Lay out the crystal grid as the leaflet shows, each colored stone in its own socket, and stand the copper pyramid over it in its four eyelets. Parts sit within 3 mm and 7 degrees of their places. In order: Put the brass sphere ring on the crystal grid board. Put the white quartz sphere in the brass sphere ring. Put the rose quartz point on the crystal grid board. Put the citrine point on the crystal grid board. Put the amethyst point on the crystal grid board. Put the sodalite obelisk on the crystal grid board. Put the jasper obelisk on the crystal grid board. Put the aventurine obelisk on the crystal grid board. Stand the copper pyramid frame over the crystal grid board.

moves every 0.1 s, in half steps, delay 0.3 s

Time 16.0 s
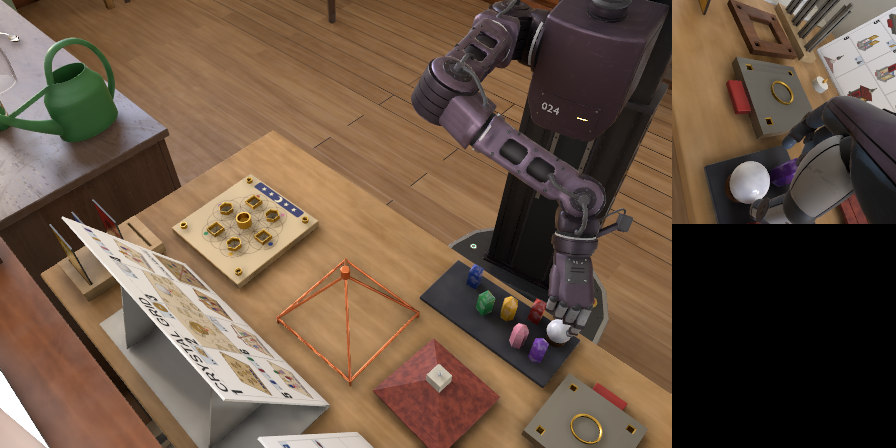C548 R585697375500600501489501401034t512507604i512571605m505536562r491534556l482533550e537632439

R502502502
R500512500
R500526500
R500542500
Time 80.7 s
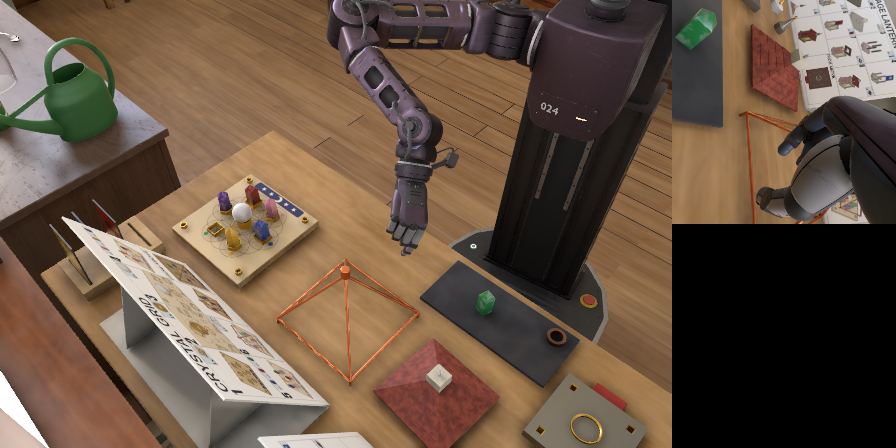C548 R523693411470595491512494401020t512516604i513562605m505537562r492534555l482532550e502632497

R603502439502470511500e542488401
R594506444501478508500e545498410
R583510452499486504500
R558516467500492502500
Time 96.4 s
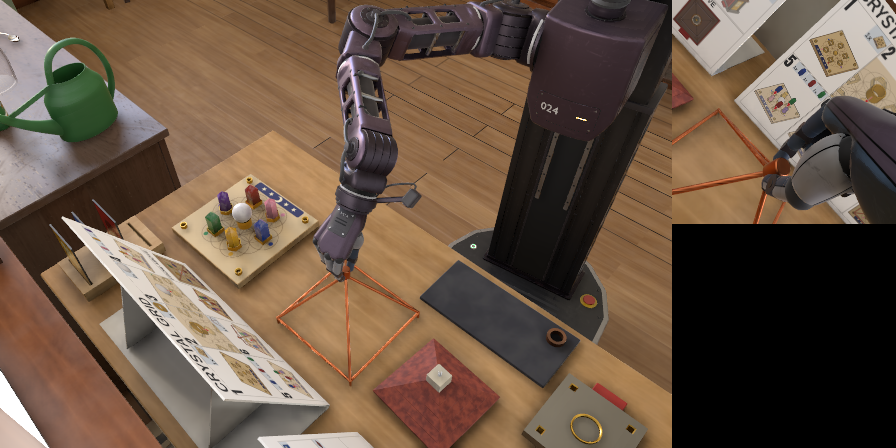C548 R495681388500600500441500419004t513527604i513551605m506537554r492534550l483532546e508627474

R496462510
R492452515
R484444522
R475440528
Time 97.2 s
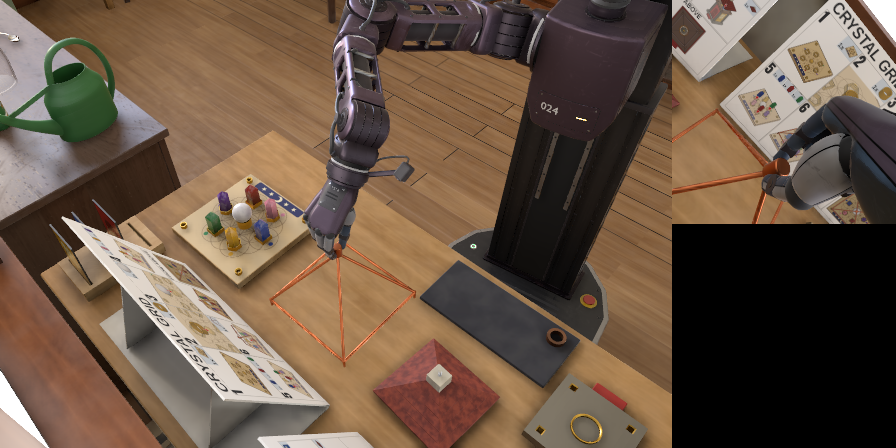C548 R491669392500600500441500419004t513527604i513551605m506537554r492534550l483532546e508622479

R431458576
R426466583
R421474587
R421480587
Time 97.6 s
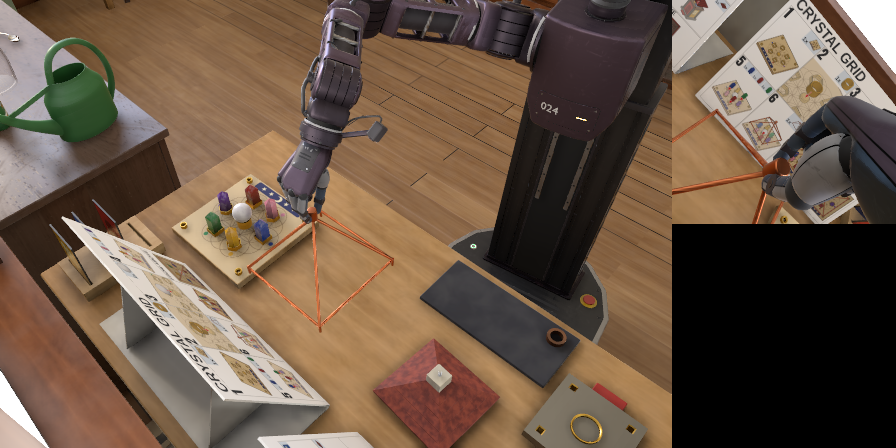C548 R481659403500600500441500419004t513527604i513551605m506537554r492534550l483532546e506619489

R424488585
R426494583e495512542
R431504578e497512534
R438512571e498514528
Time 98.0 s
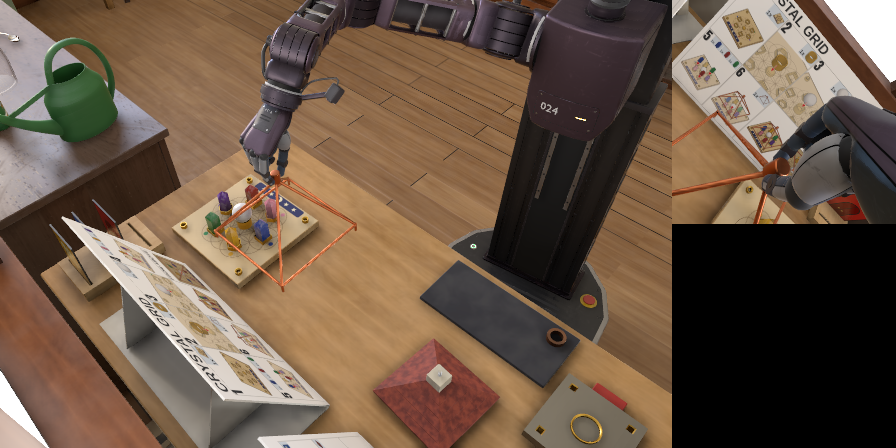C548 R466654420500600500441500419004t513527604i513551605m506537554r492534550l483532546e504621500

R448524561
R455532552
R465538539
R475542530
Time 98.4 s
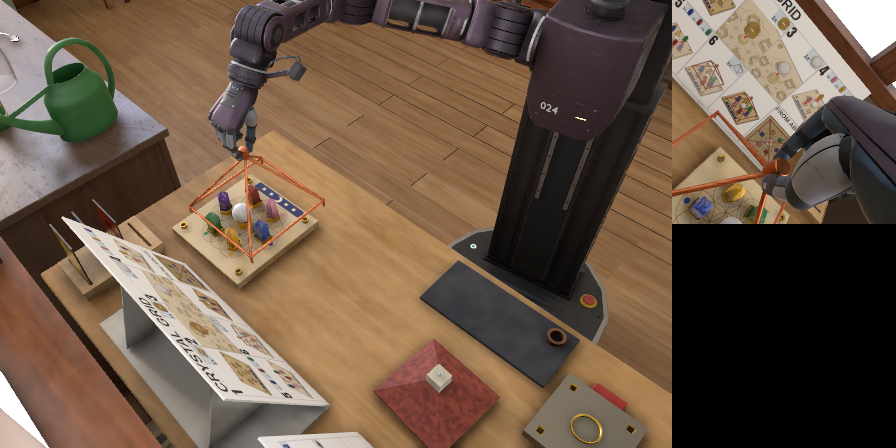C548 R452655435500600500441500419004t513527604i513551605m506537554r492534550l483532546e503624507

R485542520
R492538515
R497530508
R501522504
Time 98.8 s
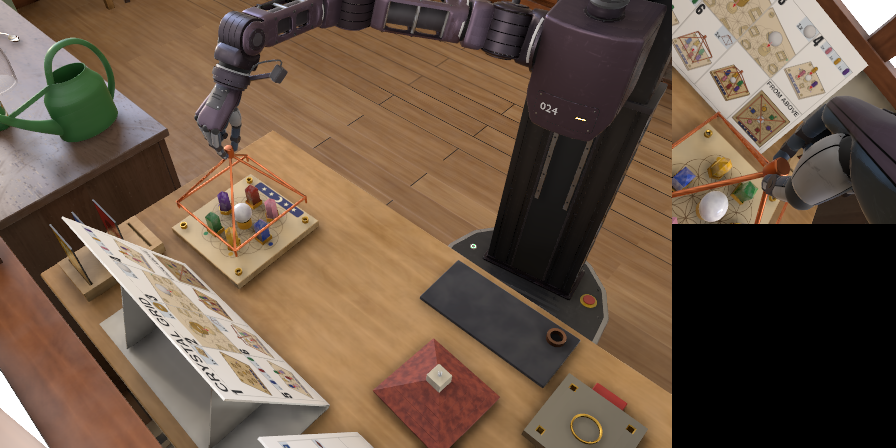C548 R444662444500600500441500419004t513527604i513551605m506537554r492534550l483532546e502629510

R504516501
R504508501
hold
hold
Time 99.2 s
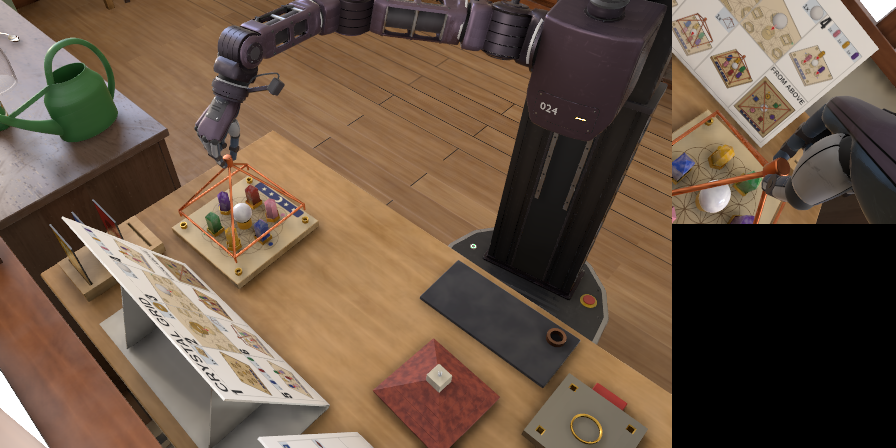C548 R442669446500600500441500419004t513527604i513551605m506537554r492534550l483532546e502632512

hold
hold
R504498501
R504500501
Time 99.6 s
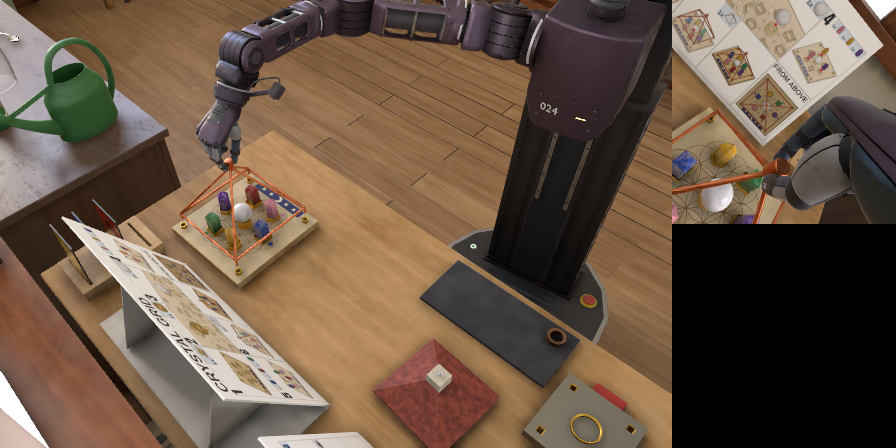C548 R442671446500600500441500419004t513527604i513551605m506537554r492534550l483532546e502632512

R504502501
R504502501
R504502501
R504502501
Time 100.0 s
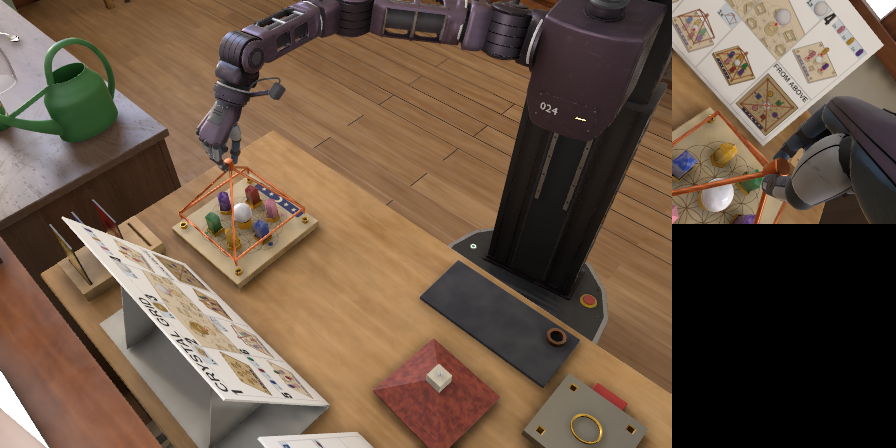C548 R442671446500600500441500419004t513527604i513551605m506537554r492534550l483532546e502633512

R504500499498498502500
R504500499
R504500501
R504500501
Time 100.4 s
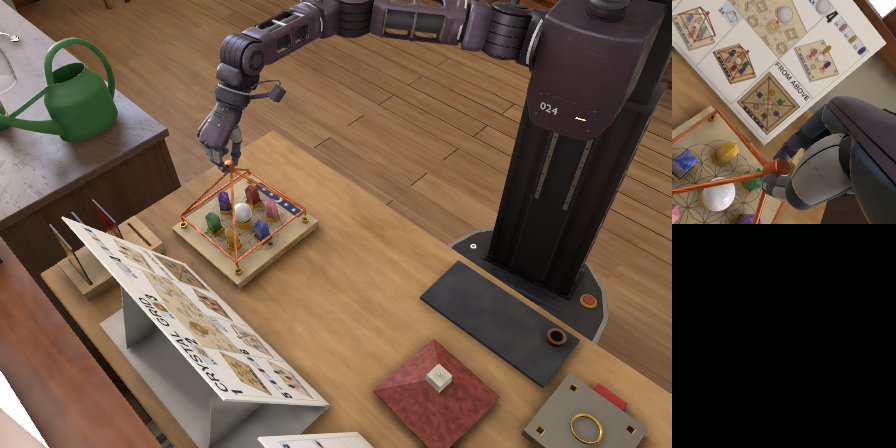C548 R442672446500600500441500419004t513527604i513551605m506537554r492534550l483532546e502633512

R504500501
R504502499
R504506501
R504508501
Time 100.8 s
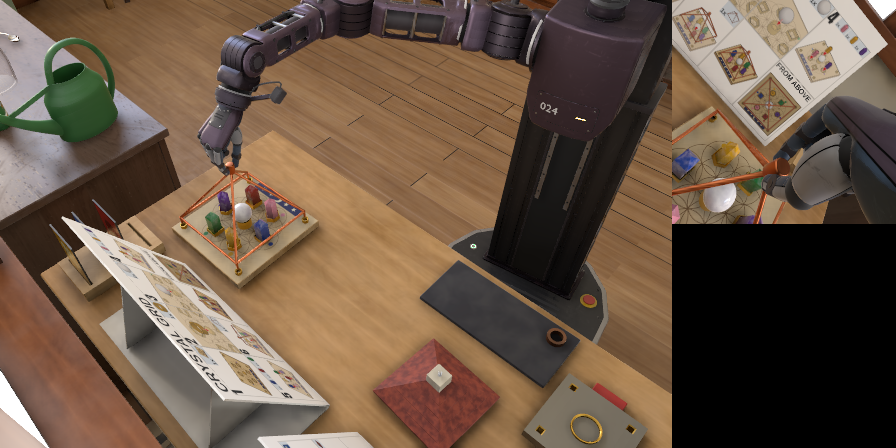C548 R442673446500600499442499419004t513527604i513551605m506537554r492534550l483532546e501634513

R504510501
R504508501
R502506500
R502500500
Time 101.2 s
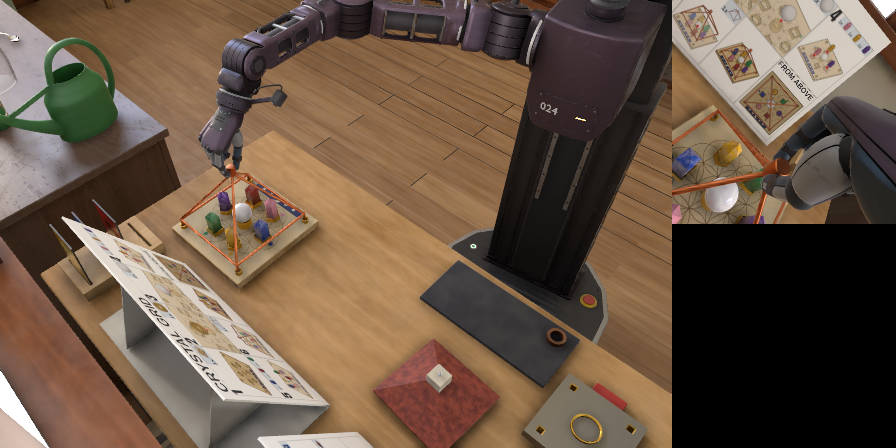C548 R442675445500600499442499419004t513527604i513551605m506537554r492534550l483532546e501634513

hold
hold
R502500500t500508498i501492498l499500500
Rt500502500i500498500l499500500
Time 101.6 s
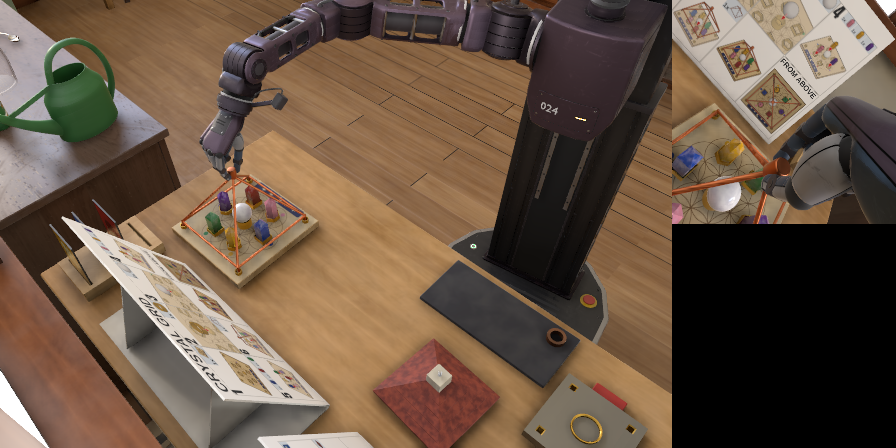C548 R442677445499600499442499419004t513527604i513550605m506537554r492534550l483532546e501635513

Rt500498500i500502500l501500500
Rt500497500i500504500l501500500
Rt500493500i500507500m500500501r500500501l501500501
Rt500490500i500510500m500499504r500500502
Rt500493500i500507500m500500504
Rm500500505r500500502l500501503
Rm500500504
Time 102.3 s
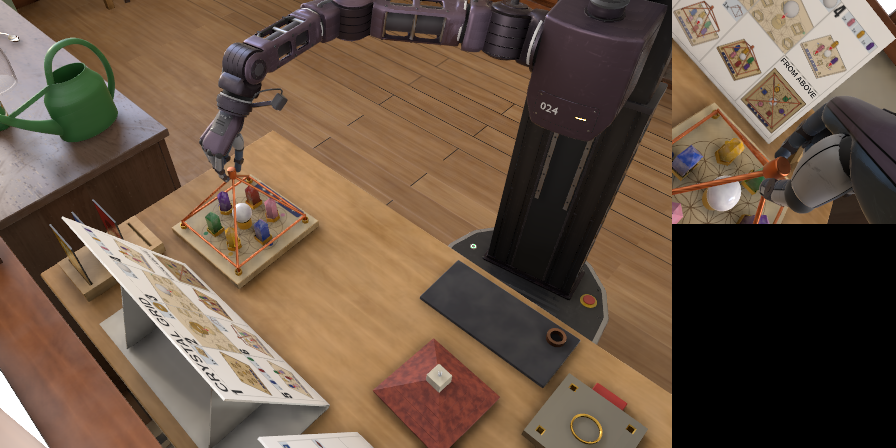C548 R442677445500600499442499419010t513524604i513555606m506537554r492534550l483532546e501635513

Rm500500504r500500502
R504494501
R504480501r500500502l500500501
R504460501e502480498
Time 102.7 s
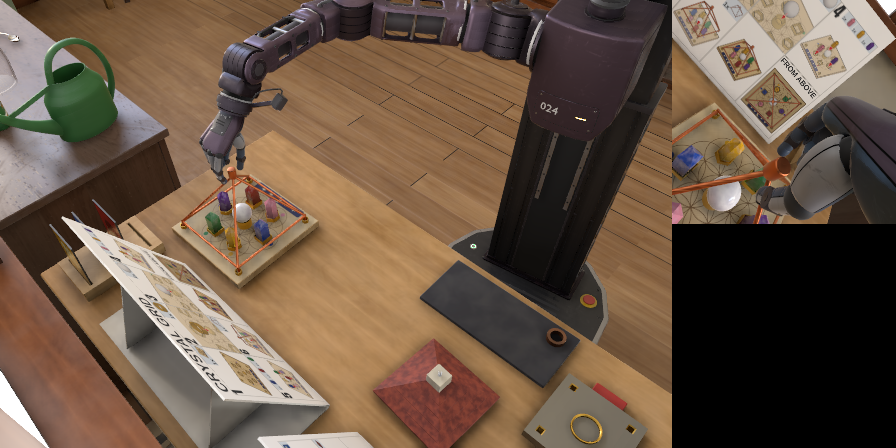C548 R442677445500600499442499419020t512517604i513562606m506536561r492534553l482532549e501635513

R502432498r500500502
R502416498
R504416499
R504430501
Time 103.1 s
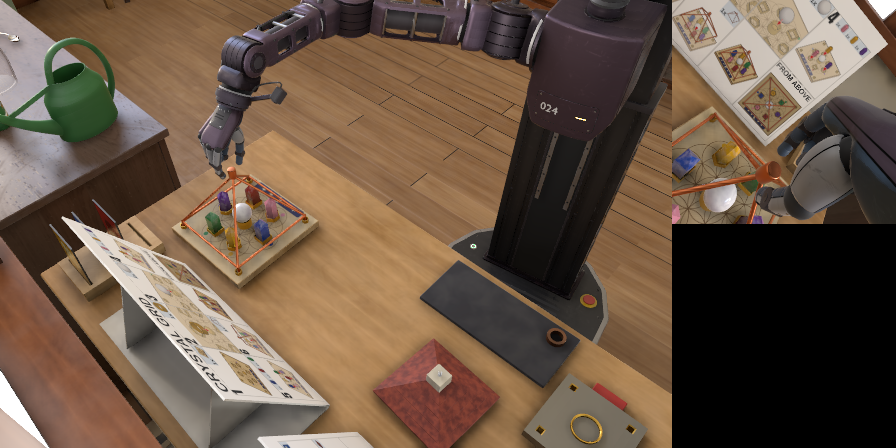C548 R442672446500600499442499419020t512517604i513562606m506537562r492534555l482533550e502634513

R502450500
R502466500
hold
hold
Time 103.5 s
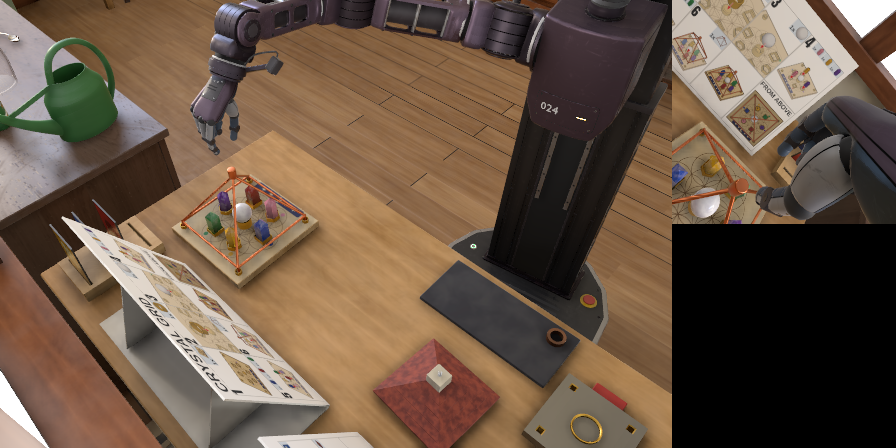C548 R442657445499600499442499419020t512517604i513562606m506537562r492534556l482533550e502628510

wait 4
R502500500
hold
hold
hold
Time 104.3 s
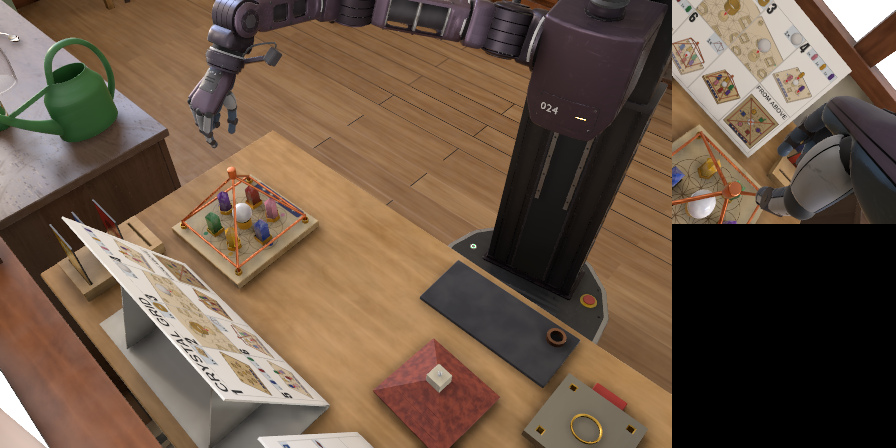C548 R442654445500600499442499419020t512517604i513562606m506537562r492534556l482533550e502626509

hold
hold
hold
hold
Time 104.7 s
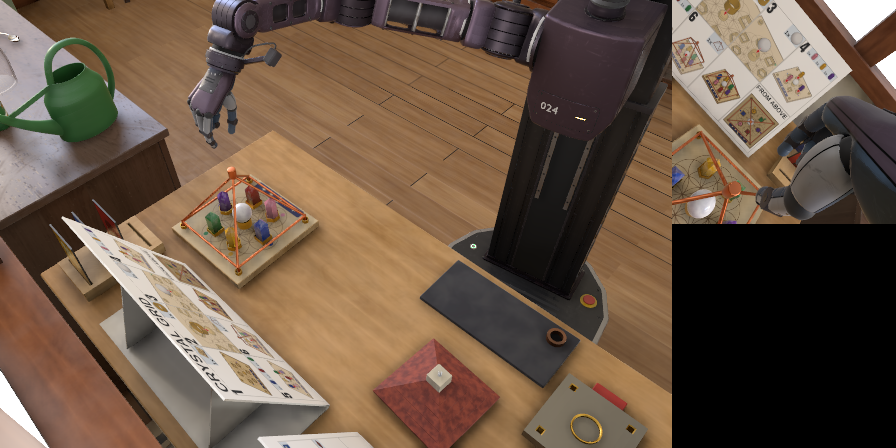C548 R442655445500600499442499419020t512517604i513562606m506537562r492534556l482533550e502626509

hold
hold
hold
hold
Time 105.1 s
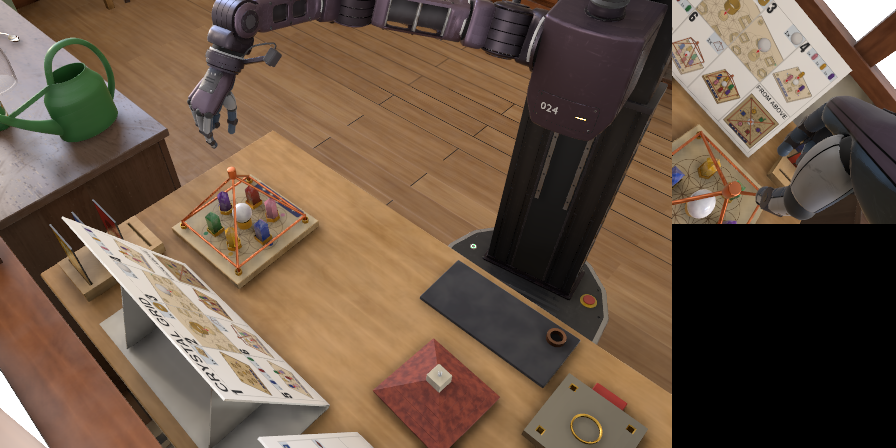C548 R442655445500600499442499419020t512517604i513562606m506537562r492534556l482533550e502626509

done
